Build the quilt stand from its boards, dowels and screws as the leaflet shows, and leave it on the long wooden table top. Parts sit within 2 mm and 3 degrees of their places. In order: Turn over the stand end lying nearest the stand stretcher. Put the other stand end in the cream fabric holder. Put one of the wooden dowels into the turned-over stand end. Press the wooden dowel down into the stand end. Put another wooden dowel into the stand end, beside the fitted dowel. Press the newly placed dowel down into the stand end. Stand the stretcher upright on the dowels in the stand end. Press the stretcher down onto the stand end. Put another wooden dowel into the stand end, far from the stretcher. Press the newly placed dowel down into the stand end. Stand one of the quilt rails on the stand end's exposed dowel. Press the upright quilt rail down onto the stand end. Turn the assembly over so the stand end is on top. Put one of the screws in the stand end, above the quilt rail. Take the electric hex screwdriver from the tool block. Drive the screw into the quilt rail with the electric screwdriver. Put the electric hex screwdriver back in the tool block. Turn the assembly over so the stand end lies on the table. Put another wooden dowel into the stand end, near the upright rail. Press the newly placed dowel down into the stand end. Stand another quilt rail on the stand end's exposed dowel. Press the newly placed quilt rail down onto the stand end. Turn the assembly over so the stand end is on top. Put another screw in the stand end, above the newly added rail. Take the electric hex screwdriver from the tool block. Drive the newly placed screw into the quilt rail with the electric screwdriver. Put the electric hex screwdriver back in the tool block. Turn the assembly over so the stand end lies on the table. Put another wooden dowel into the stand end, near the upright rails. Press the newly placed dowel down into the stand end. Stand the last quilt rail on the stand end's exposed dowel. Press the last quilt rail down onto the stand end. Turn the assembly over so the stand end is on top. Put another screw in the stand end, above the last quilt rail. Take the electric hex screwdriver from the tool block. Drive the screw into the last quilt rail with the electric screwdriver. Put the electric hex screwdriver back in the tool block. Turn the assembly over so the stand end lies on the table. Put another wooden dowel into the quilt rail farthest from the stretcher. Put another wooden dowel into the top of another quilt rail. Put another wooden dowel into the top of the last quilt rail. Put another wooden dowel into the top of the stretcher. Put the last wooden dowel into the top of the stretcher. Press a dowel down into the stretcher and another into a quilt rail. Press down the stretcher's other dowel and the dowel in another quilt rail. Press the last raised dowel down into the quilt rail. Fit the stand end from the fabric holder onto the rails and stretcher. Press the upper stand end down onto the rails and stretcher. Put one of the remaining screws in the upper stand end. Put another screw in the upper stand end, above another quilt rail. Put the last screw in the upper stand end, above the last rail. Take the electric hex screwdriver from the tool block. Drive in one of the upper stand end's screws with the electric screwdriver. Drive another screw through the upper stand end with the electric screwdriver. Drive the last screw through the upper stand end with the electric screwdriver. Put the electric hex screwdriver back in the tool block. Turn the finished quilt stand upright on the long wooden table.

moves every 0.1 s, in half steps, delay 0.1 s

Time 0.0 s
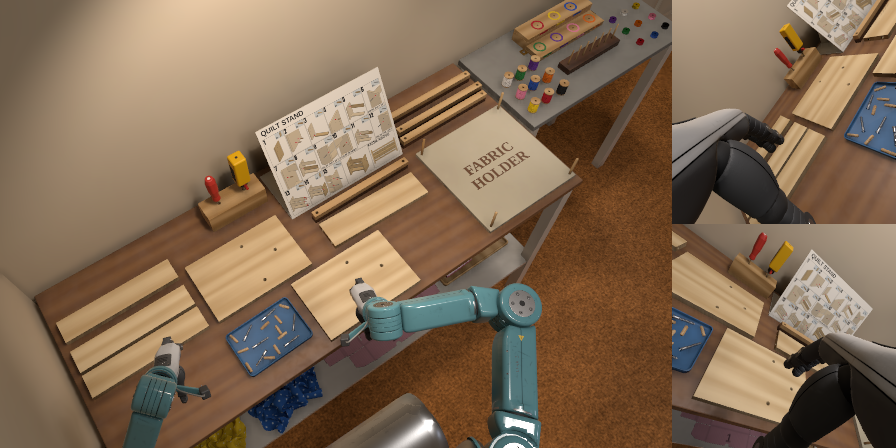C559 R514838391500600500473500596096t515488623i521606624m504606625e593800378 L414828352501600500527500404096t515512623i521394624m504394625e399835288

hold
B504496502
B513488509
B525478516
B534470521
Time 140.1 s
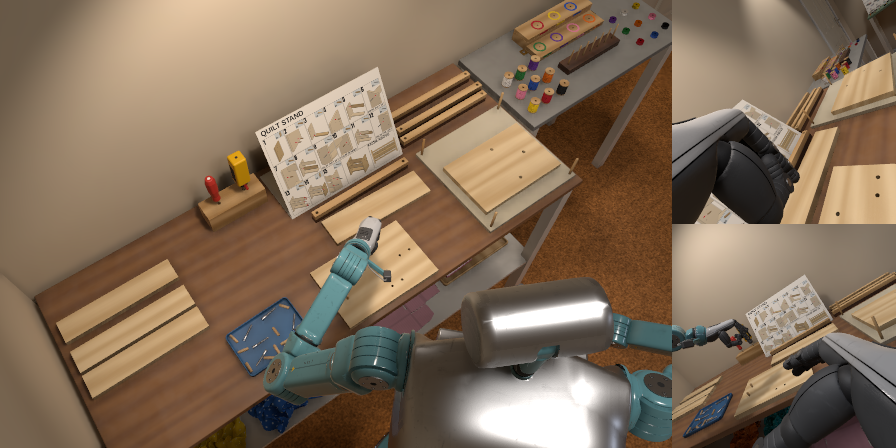C559 R611846400406526476475500597096t515488623i521604625m504607625e711794358 L527846453517593532480535409000t521456580i518452625m506456574e480831359

L498500500 B550482501
B542485500
B533488500
B523491500
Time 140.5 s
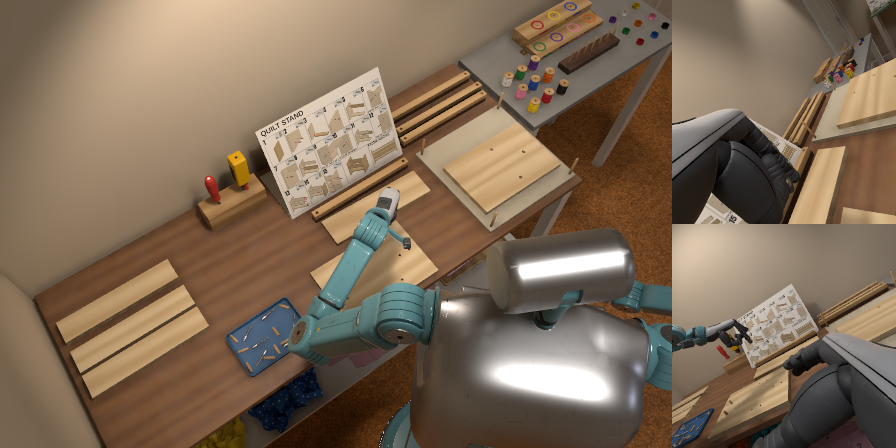C559 R622847420406526476475500597096t515488623i521604625m504607625e720794375 L538846472517593532480535408000t521456580i518452625m506456574e489831376

B513495500
hold
hold
hold
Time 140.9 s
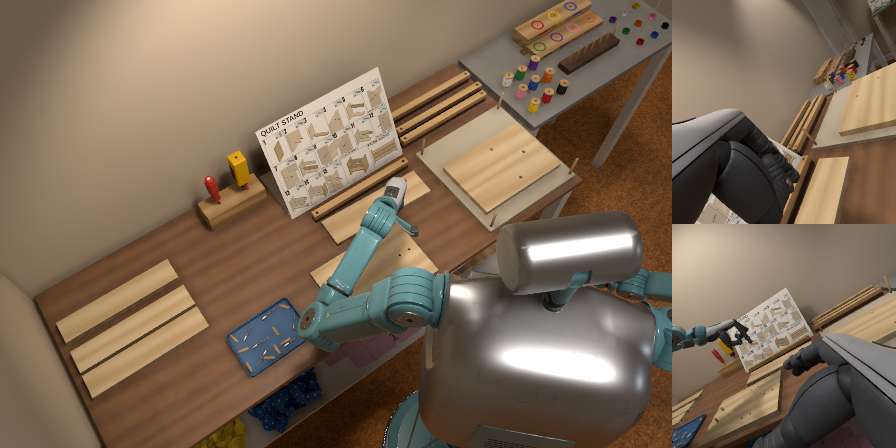C559 R625846424406526476475500597096t515488623i521604625m504607625e722794378 L541846477517593532480535408000t521456580i518452625m506456574e491831379

hold
hold
hold
hold
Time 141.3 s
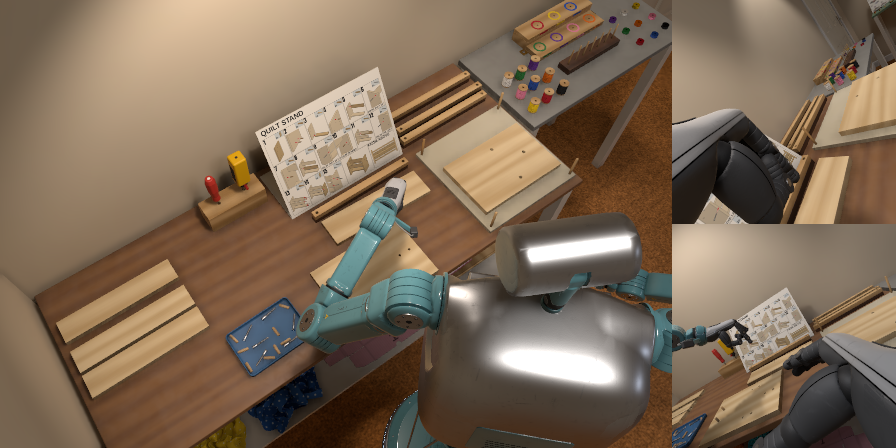C559 R624846424406526476475500597096t515488623i521604625m504607625e722794378 L540846476517593532480535409000t521456580i518452625m506456574e491831379

hold
Lt500500506i499492502m500500503
Lt499507527i499478504m499498518
Lt495530542i499459503m498478541
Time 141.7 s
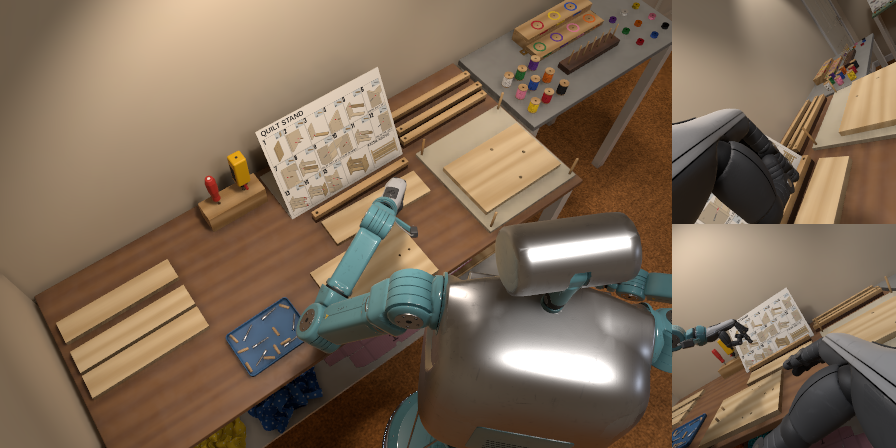C559 R624846424406526476475500597096t515488623i521604625m504607625e722794378 L540846476517593532480535409000t520456589i517446626m506457580e491831379

Lt495548536i502449498m498453546
Lt496549516i502462496m499441530
Lt499528502i502480496
Lt500512497i503490497m500481500
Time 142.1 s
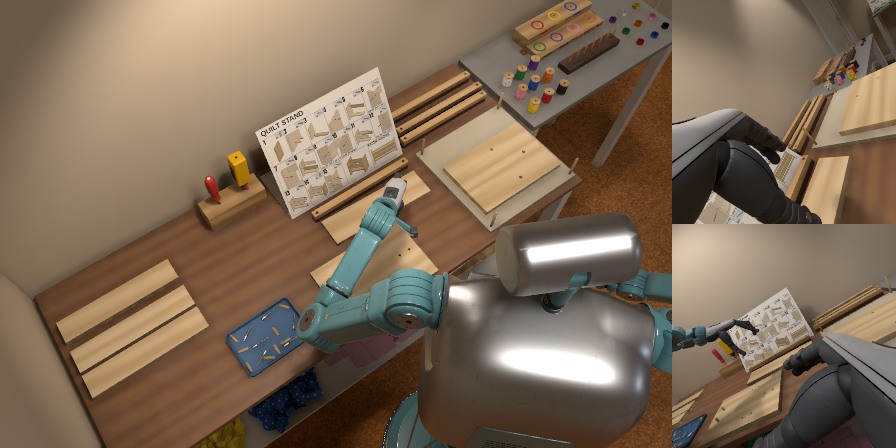C559 R624846424406526476475500597096t515488623i521604625m504607625e722794378 L540846476517593532480535409092t515507624i519400626m504400626e491831379

Lt500505498m500494499
hold
Lm500498500
Lt500501500
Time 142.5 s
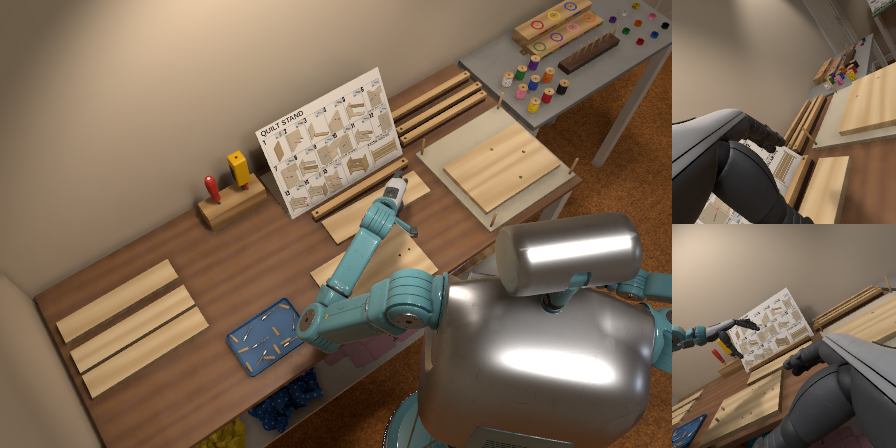C559 R624846424406526476475500597096t515488623i521604625m504607625e722794378 L540846476517593532480535409096t515512623i521398625m504394625e491831379

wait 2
L495512510496490500500t500497501i500499500m500504500
L490528519490480501500
L485544533484468503500m500503500
L480554540482458502500
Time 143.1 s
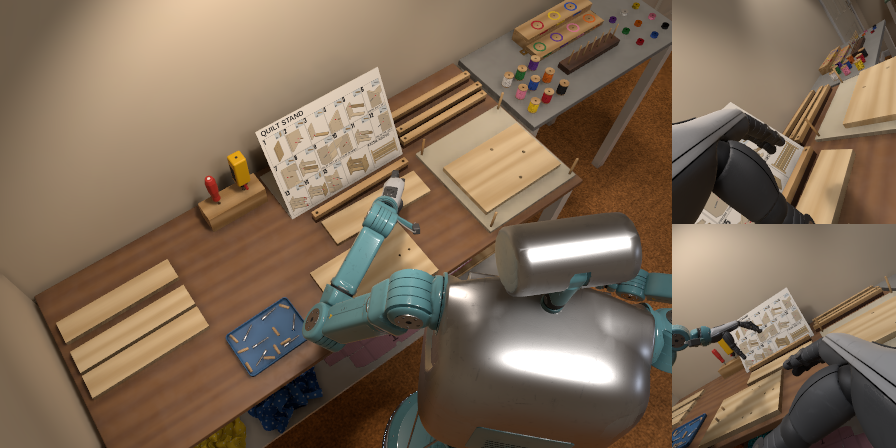C559 R624846424406526476475500597096t515488623i521604625m504607625e722794378 L538851480513595528492529405096t515510624i521397625m504397625e497835382

L478562546480452502500
L476566550476448502500
L473568552476448502500
L473568552476448502500
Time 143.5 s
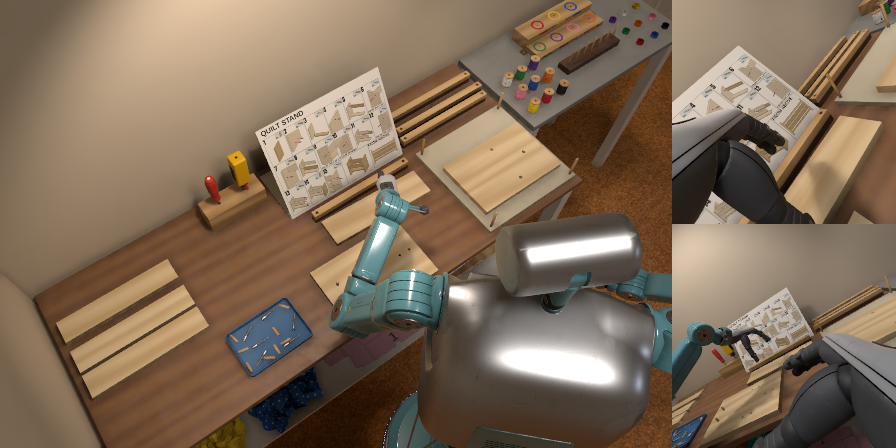C559 R624846424406526476475500597096t515488623i521604625m504607625e722794378 L533865489504599514527512405096t515509624i521397625m504397625e513840393

L478562546480454504500
L483550537484462503500i500501500
L486534525488474503500
L489520517492482501500
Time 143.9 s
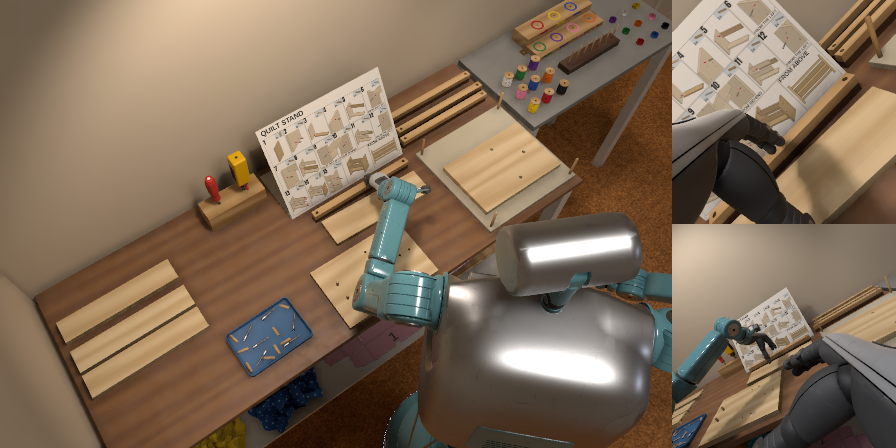C559 R624846424406526476475500597096t515488623i521604625m504607625e722794378 L529876497501600501552501415096t515509624i521398625m504397625e523838405

L493510509
hold
hold
hold
hold
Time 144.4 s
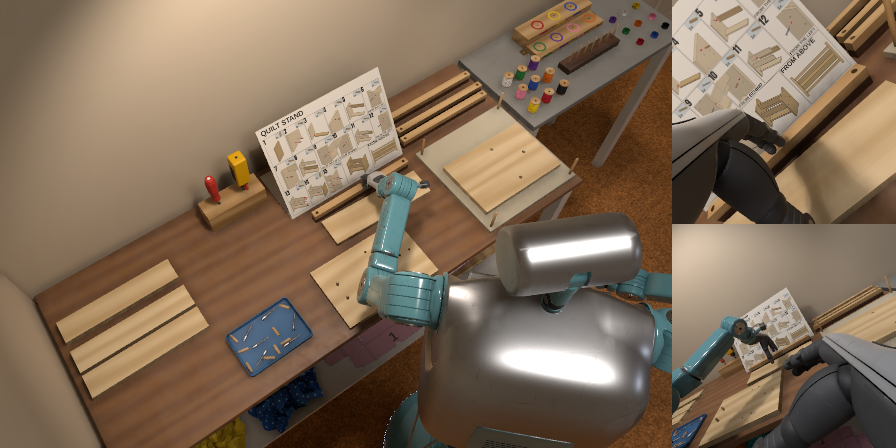C559 R624846424406526476475500597096t515488623i521604625m504607625e722794378 L529878498500600500555500417096t515509624i521398625m504397625e525837406

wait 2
L502516498
L502530496
L502534496
L502528498
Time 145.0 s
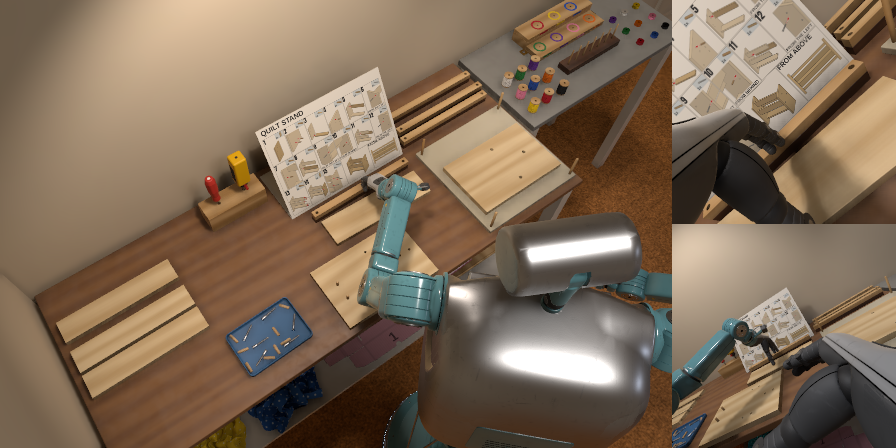C559 R624846424406526476475500597096t515488623i521604625m504607625e722794378 L529881497500600500555500417096t515509624i521398625m504397625e525838405

L502522500
L500518500
L500514500
L500510498
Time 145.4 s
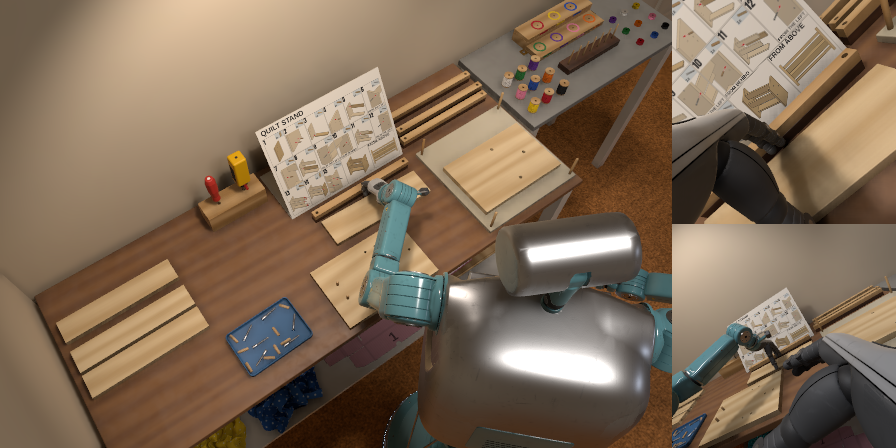C559 R624846424406526476475500597096t515488623i521604625m504607625e722794378 L529886497500600500555500417096t515509624i521398625m504397625e526838405

L502506496
L504502494
L505502490
L505502490
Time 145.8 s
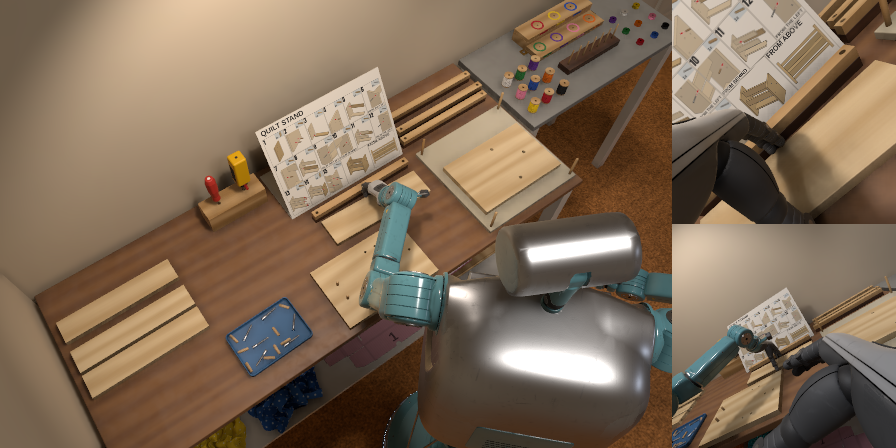C559 R624846424406526476475500597096t515488623i521604625m504607625e722794378 L530887496500600500555500417096t515509624i521397625m504396625e526839404

L505502492
L502502498
L497502506m500503500
L493504511
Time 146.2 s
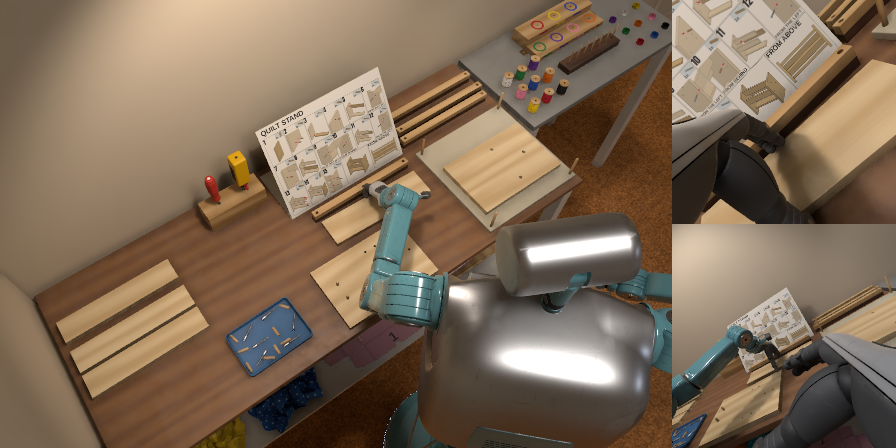C559 R624846424406526476475500597096t515488623i521604625m504607625e722794378 L530887496500600500555500417096t515509624i521397625m504396625e526839404

L493514511m501502501
L496522506
L498520500
L500510500500500500500
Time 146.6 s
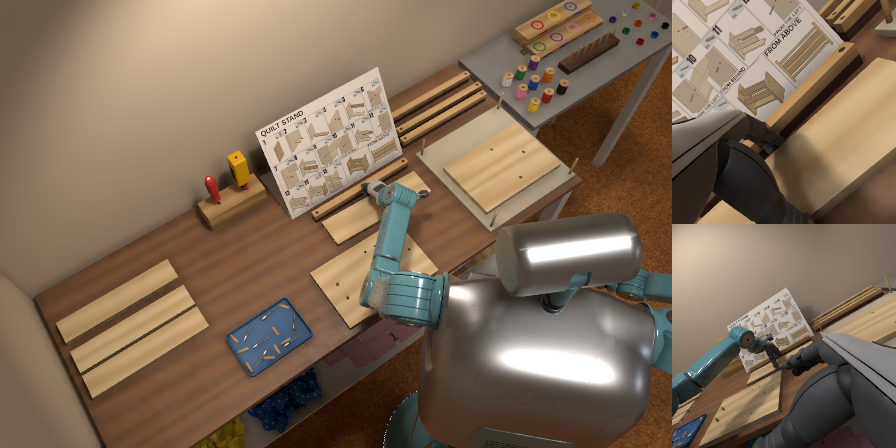C559 R624846424406526476475500597096t515488623i521604625m504607625e722795378 L529890497500600500555500417096t515509624i521397625m505397626e526838405

Li501501500
Lm499500500
L500500500
Lm500499499
Li499500500
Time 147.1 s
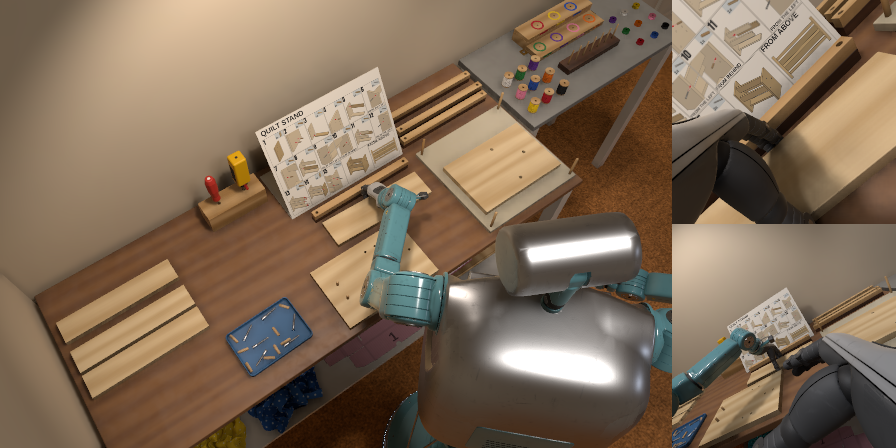C559 R624846424406526476475500597096t515488623i521604625m504607625e722794378 L529890497500600500555500417096t515509624i522398625m504398625e526838405

Lt500492501i499508501m500505500
Lt500487501i499513501m500511501
Lt500494501i500502501m500501500
L500500500t500489502i500506502m500501500
Lt501472502i500516502m500506500
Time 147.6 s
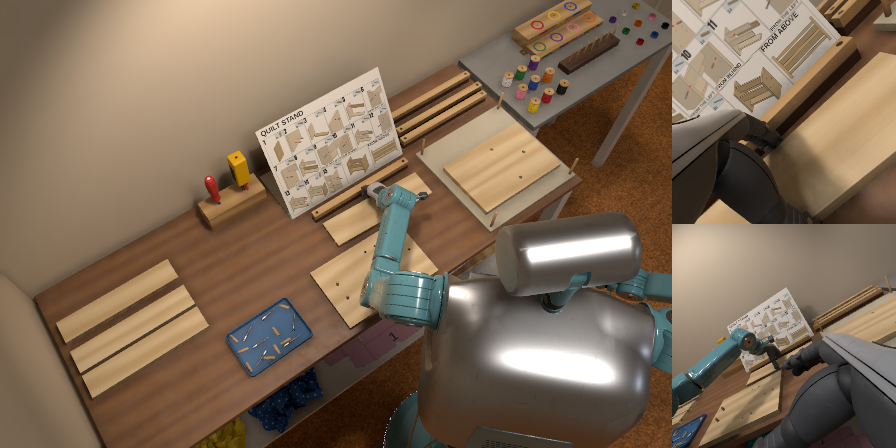C559 R624846424406526476475500597096t515488623i521604625m504607625e722794378 L529890497500600500555500417088t515504624i521401626m504401625e526838405

Lt502458499i499528501m500513500
Lm500513500
Lt502459497i499528500m500514500
hold
L500500500
L500494500
L500484500
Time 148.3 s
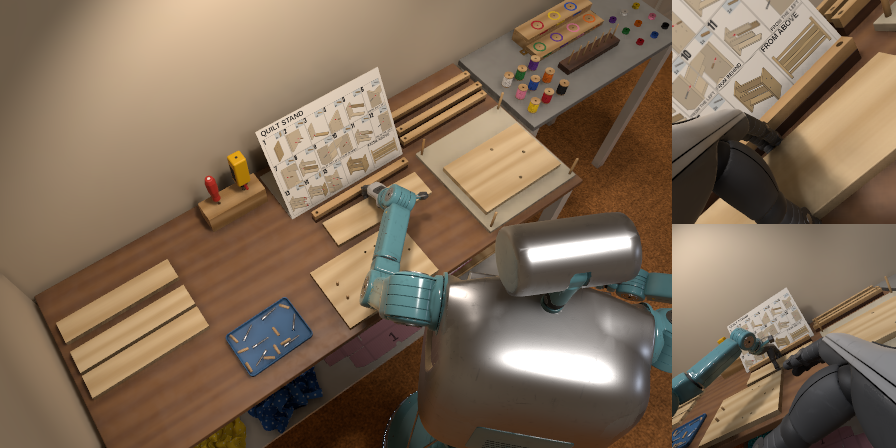C559 R624846424406526476475500597096t515488623i521604625m504607625e722795378 L529890497500600500555500417084t515501625i521403626m504402625e526838405

L500460502
L500440500e488496505
L500422500e485494509
L500422500
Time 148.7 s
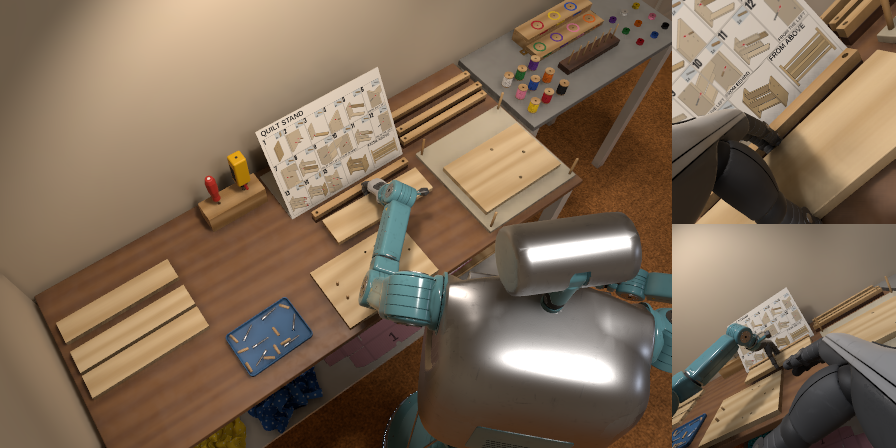C559 R624846424406526476475500597096t515488623i521604625m504607625e722795378 L529882497500600500555500417084t515501625i521403626m504402625e524838406

L502446500
hold
hold
hold
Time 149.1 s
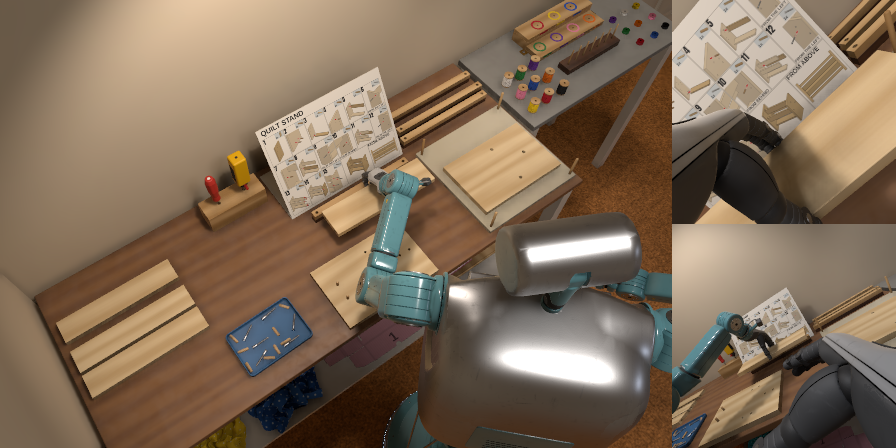C559 R624846424406526476475500597096t515488623i521604625m504607625e722795378 L529873497500600500555500417084t515501625i521403626m504402625e524837407

hold
R482508494500498496500 L491488483507500491500
R463516487499494494500 L483476462512500479500
R440526479497490490500 L471464439519498469500
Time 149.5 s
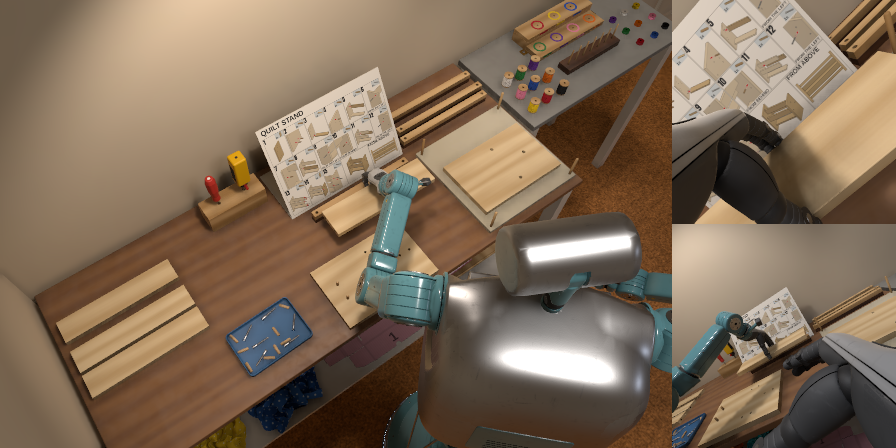C559 R622848423407527475474500597096t515488623i521604625m504607625e721796380 L528872495504600503555500417084t515501625i521403626m504402625e521839401

R426532476497488486500 L466454425525498462500
R416538471497486484500 L461448412530500456500
R410540468498486482500 L458444404532500453500
R406542468498486482500 L456444402532500451500
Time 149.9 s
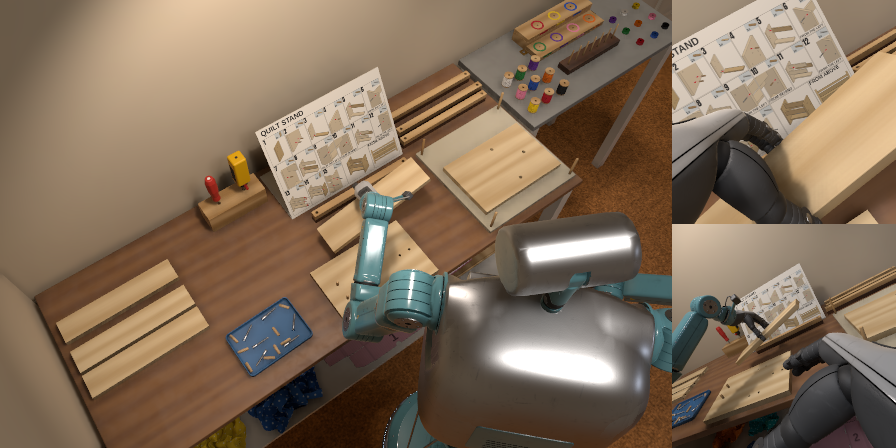C559 R607855417413536466465506594096t515488623i521604625m504607625e713806386 L522862480532592522556500417084t515501625i521403626m504402625e513843377

R404542468498486482500 L458446402532500451500
R404544470498486482500 L460446404532500451500
R406544470498486482500 L460448404532500451500
R406542468496486482500e416552523 L460448404532500451500
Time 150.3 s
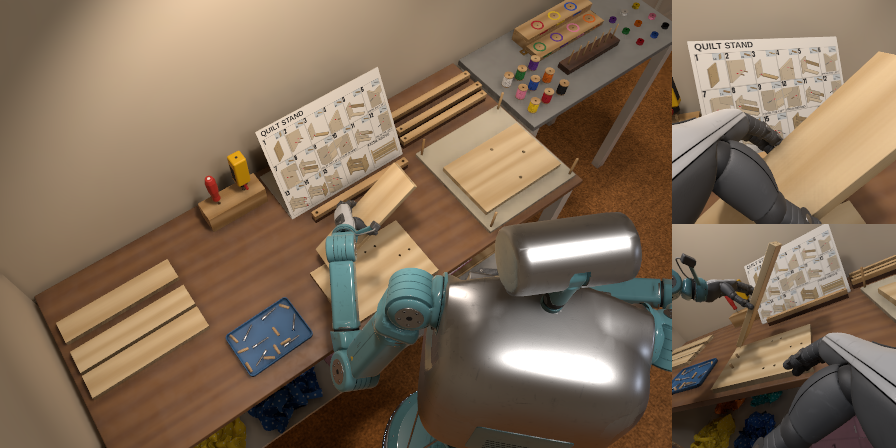C559 R587865410423546456457513589096t515488623i521604625m504607625e698818392 L514849460560568541556500417084t514501625i521403626m504402625e510838348

R406542468496486482500 L460450406531500448500e515456395
R404542468498486482500 L462448406533500449500e524460412
R408542470498486482500 L462450408533500449500e536470433
R418536473497488484500 L463456413530498450500e552490458
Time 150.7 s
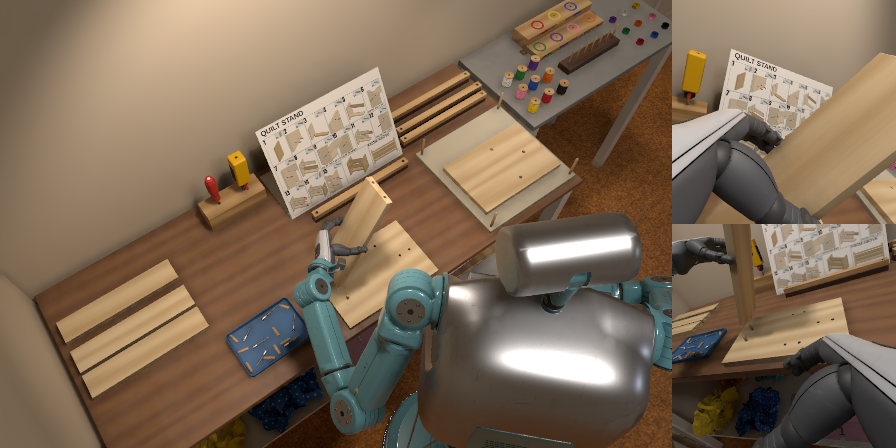C559 R567874403434554447450521584096t515488623i521604625m504607625e678826398 L506837441578533554557500418084t514501625i521403626m504402625e514829329

R434530478499490488500 L468470423528500456500e558506483
R453522484499492492500 L484508450520502472500e544514504
R471512491501496494500 L498538480511502485500
R486506497 L504546496
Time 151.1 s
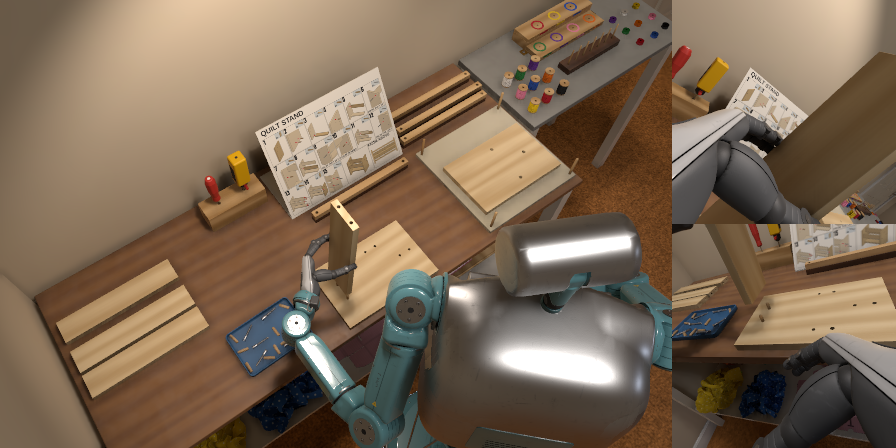C559 R555880399443558442446527580096t515488623i521604625m504607625e665827401 L500834427582503558558500418084t514501625i521403626m504402625e524831327

L504534500
R502500500500500500500 L504518500
L502506500t505460498
R500500500
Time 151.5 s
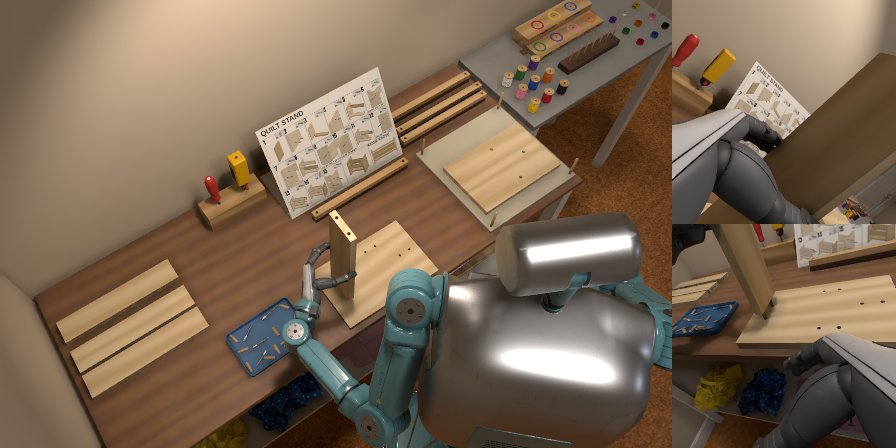C559 R554880399444558442446527580096t515488623i521604625m504607625e665827401 L501840427582501557557500418084t514501625i521403626m504402625e525833329

hold
hold
hold
hold
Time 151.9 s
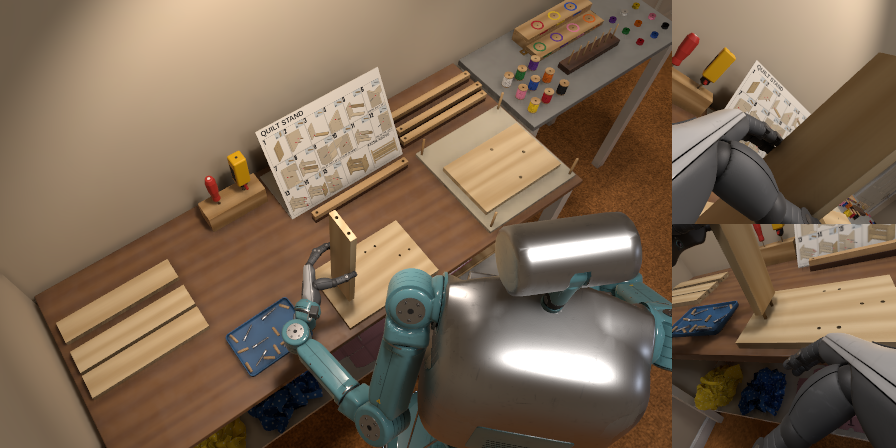C559 R554880399444558442446527580096t515488623i521604625m504607625e664828401 L501840427582501557557500418084t514501625i521403626m504402625e525833329

R500500498
hold
hold
R500500500
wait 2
L500500500t505460497
L502502498
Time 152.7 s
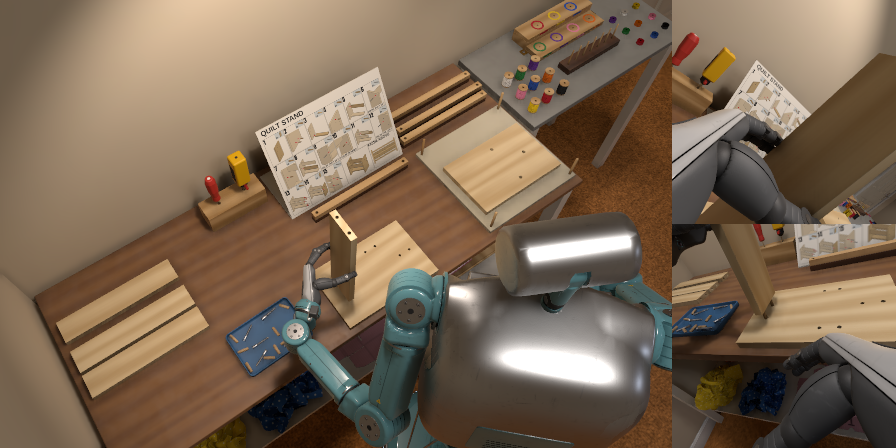C559 R554880398444558442446527580096t515488623i521604625m504607625e664828400 L501840427582502557557500418084t515501625i521403626m504402625e525833329

L502502498
hold
L500502500
L500506500
